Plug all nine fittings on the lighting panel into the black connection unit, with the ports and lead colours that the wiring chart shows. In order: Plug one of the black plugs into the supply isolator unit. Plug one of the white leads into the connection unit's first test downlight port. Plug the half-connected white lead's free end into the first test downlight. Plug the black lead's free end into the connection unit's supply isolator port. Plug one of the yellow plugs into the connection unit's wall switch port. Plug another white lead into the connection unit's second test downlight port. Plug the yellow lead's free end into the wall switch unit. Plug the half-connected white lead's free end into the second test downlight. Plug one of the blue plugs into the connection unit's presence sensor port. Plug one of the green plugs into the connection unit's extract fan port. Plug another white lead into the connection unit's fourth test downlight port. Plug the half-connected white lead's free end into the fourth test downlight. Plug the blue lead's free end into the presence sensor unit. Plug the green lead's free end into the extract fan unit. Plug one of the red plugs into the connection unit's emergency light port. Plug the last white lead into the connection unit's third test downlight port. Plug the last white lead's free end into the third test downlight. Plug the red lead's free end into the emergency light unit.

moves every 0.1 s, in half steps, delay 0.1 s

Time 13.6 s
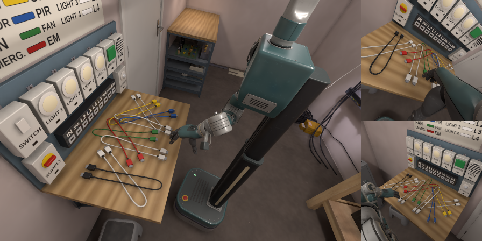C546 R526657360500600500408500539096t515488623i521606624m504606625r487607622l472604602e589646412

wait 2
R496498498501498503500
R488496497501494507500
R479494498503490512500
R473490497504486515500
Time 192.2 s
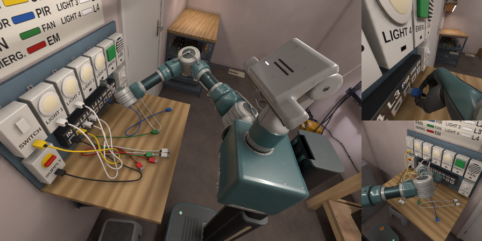C546 R432657424444581516516492598009t515531624i515563625m507545562r490543556l478542551e522589426

R494498499
R494498499
R492498499
hold
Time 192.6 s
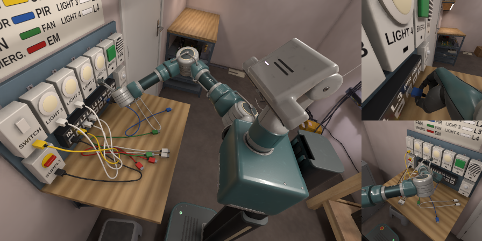C546 R430657424444582516519493598009t515531624i515563625m507545562r490543556l478542551e520589425

hold
hold
R496498498500500509500t504523492i505476490m500500501r500500501l500499501
R494496498503498514500t506534485i507465483
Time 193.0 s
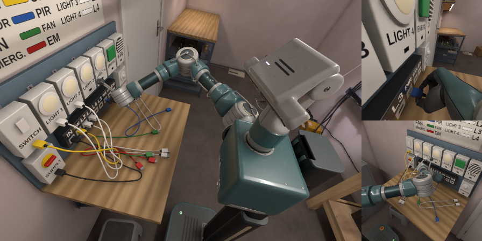C546 R430657424443581517519493598008t514531624i516564626m507545562r490543556l478542551e520590425

R492496494503498512500t506535484i506463481
R484496491r499500499l501501500
R481498488t508534484
R477498483
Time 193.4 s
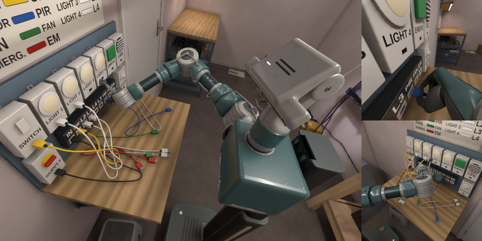C546 R429657424439578518519493598006t511533623i515564626m507545563r490543557l478542551e520590425

R474498480
R470500478t508532485
R469502480
R473502482
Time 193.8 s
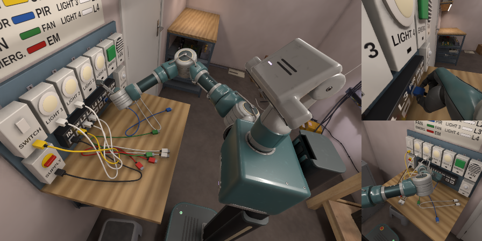C546 R426657423440578519521492598004t512538622i514569626m507545563r489543556l478542551e517591423

R478498480
hold
R489498491
R496498500
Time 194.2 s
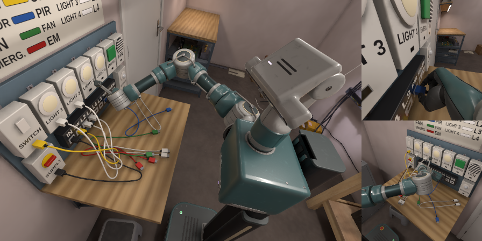C546 R426657422440578519521492598003t511541621i514572626m507545563r489543556l478542551e516591422

R503498508
R507496509
R505496509
Rt507528485i508458481
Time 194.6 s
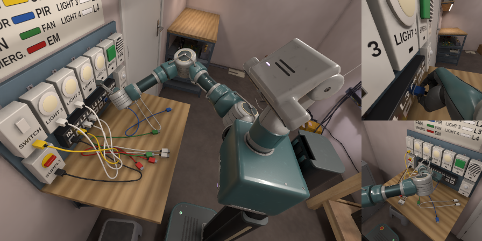C546 R427657423439577517519493598004t512537622i514569626m507545563r489543556l478542551e518591424

hold
Rt506531484i507461482
Rt504524489i505470489
R499498497t501509497i501490498
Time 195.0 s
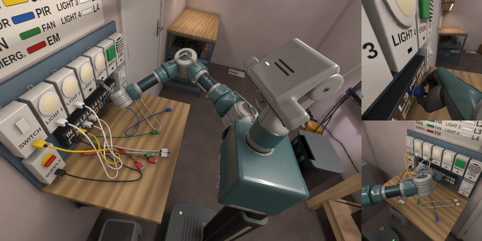C546 R427657424439577517519493598005t513536622i517567626m507545563r489543556l478542551e519591424

R501496494500500500500t499500500i499501500
R509488493t499499500i497502500
R526480490500500500500t500499500i499502500
R555470485500506500500t500498499i499501499
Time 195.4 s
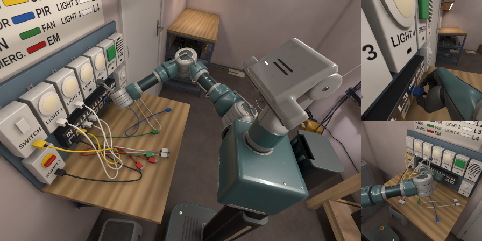C546 R428656423439578517519493598008t512534623i516570627m507545563r489543556l478542551e519591425

R579464478500516500500t500498500i499502499
R602474470500536500500t501495501i499499500m500499504r500498503l500498502e513486506
R617486461498554499500t502494502i500497500m500499507r501497504l500499503e495492496
R624494456498566499500m500498507r501498507l501498505e481500488
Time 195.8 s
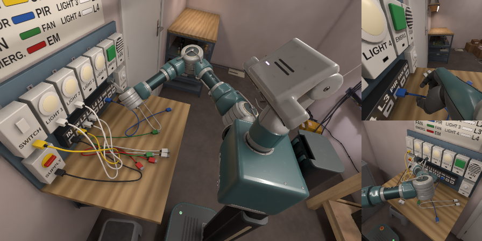C546 R449650418444577530540494591012t513530623i514570626m507544567r490541559l478541553e524587427

R622498455498572499500t502497501m500498504l500499503e472492479
R611502456498578499500m500499503r500500504e459470463
R592506459498586499500t501499500l500500502e453452451
R563510464498590499500r500500502e451466448
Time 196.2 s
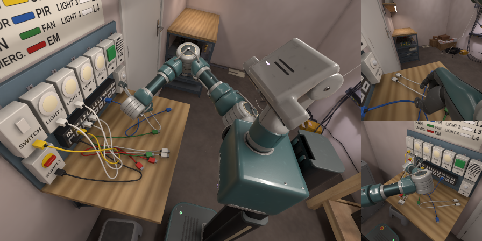C546 R472650410466578553581496558013t515527624i515568626m507542572r490540564l478540556e517582421

R542514468498590499500m499501502r500500502e457490458
R529518473498590499500l500500502e465510470
R524520475499590502500e475522483
R521520476499588502500m500501501e486530496
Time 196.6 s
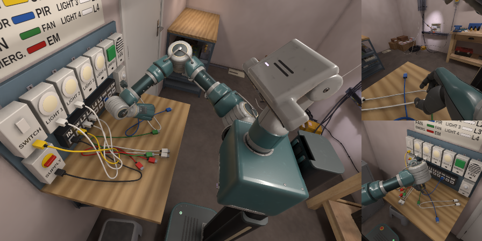C546 R480654405504578563600496499014t515527624i515568626m506543573r490540566l478540559e510582414

R520518478499588502500m500501501l501499501e497532507
R521520481499588502500e508530517
R521522483500586504500
R513532484501584503500
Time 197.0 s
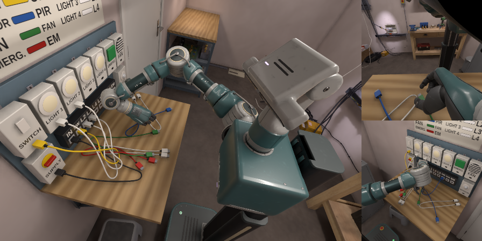C546 R485658401538578550581498441014t515527624i515568626m506543574r490540566l479539560e511588417

R506542487501580503500
R493558491501574503500
R485566494501564503500
R485558495501548503500
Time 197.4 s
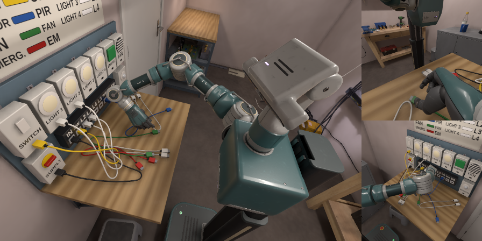C546 R485669398557578525540500408014t515527624i515568626m506543574r490540566l479539560e514596421

R488542497501532503500
R494522498501516503500
hold
hold
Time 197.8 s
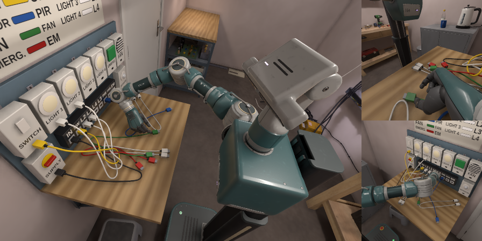C546 R483675398560578516526501403014t515527624i515568626m506543574r490540566l479539560e515600422

hold
R510506502
R518514504501498503500
R525528507
R527534507503498503500
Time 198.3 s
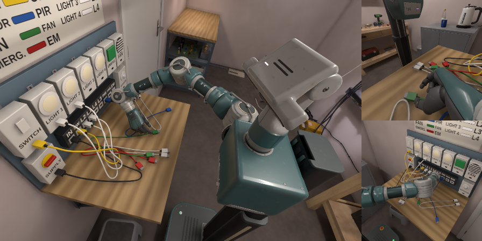C546 R484676398559579517526501404014t515527624i515568626m506543574r490540566l479539560e516600423

R521532507
R513524501
Re504520502
R501504498
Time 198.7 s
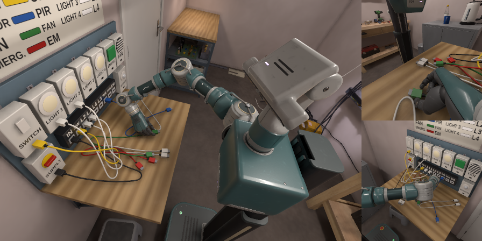C546 R489683400558579518527502404014t515527624i515568626m506543574r490540566l479539560e518603425

hold
hold
Rt500502500i500495499
Rt500504500i500493499
hold
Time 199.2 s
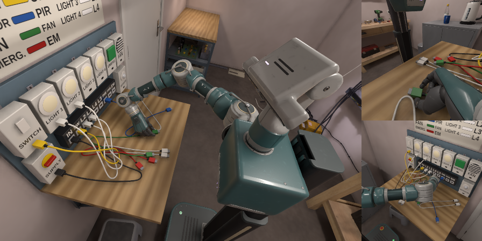C546 R488683400558579518527502404013t515527624i515566625m506543574r490540566l479539560e518604425

Rt500504500i500501500
Rt501512497i502488497m500500499r500500499l500500499
Rt503525491i505475490m500500497r500500497l500500497
R503496497t504534484i507464482
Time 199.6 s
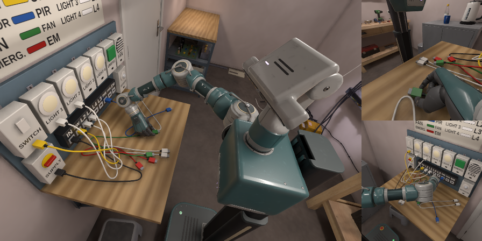C546 R488683400558579518527502404008t515531624i516564625m506543573r490540566l479539559e518604425

R502484496m500500497r500500497l501500497
R501466498500498500500t505533484i503465481m500500497r500500497l501501497
R497438501500490500500m500500497
R495420507500478500500i506465482m500500497r500500497l500500498
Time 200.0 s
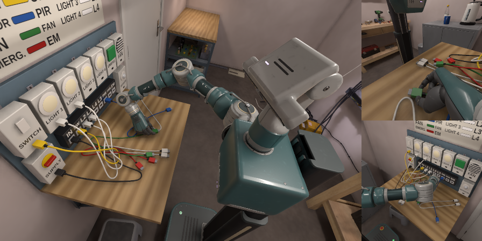C546 R488679400558579519528502404007t514532624i516563625m506544569r491540562l479539555e520601426

R490416513501460498500m500500497r500500497l500500498
R486424518501444498500
R482430521501436498500t506533485i506465482m500500497r499501497l500501498
R480432522502434496500e472462470
